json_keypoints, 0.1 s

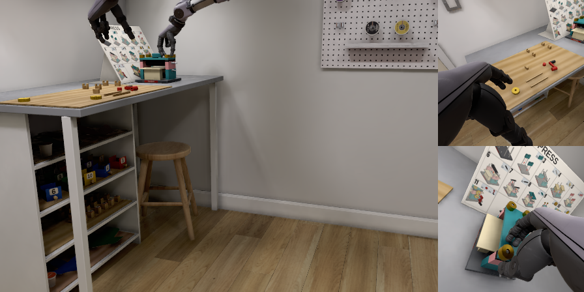R 354 -502 938, -1 0 -100, 96 -26 -1, 38, tips 15 20 125, 23 73 126, 5 73 126, -11 40 66, -27 38 59. L 160 200 1010, -12 -41 -90, -98 22 3, 96, tips 15 10 124, 26 -104 125, 5 -104 126, -11 -40 66, -27 -38 59. Base. Camera -584 1328 998, 34 -91 -24, -94 -35 -1
{"right": {"points": [355.1, -501.3, 1057.5, 326.2, -494.2, 937.7, 382.0, -509.4, 937.3], "thumb": [15.2, 20.3, 124.6], "index": [22.8, 73.3, 125.6], "middle": [5.0, 73.1, 125.5], "ring": [-11.3, 39.7, 65.6], "little": [-27.1, 37.7, 59.5]}, "left": {"points": [174.3, 249.0, 1118.2, 102.9, 212.6, 1011.7, 216.1, 187.4, 1007.7], "thumb": [15.0, 10.4, 123.6], "index": [25.8, -104.3, 124.6], "middle": [5.0, -104.2, 125.6], "ring": [-11.3, -40.0, 65.8], "little": [-27.1, -37.8, 59.3]}, "base": [0.0, 0.0, 0.000]}

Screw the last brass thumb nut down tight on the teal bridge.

{"right": {"points": [354.4, -503.2, 1058.5, 325.3, -505.5, 938.5, 383.1, -500.7, 938.5], "thumb": [15.1, 19.8, 124.7], "index": [23.2, 73.3, 125.6], "ring": [-11.4, 39.7, 65.7], "little": [-27.1, 37.7, 59.6]}, "left": {"points": [174.6, 249.1, 1118.2, 103.4, 212.4, 1011.7, 216.6, 187.4, 1007.7], "thumb": [15.2, 11.1, 123.3], "index": [25.9, -104.6, 125.4], "middle": [5.0, -103.5, 125.7], "ring": [-11.5, -40.3, 65.3], "little": [-27.3, -37.7, 59.4]}, "base": [0.0, -0.1, 0.000]}
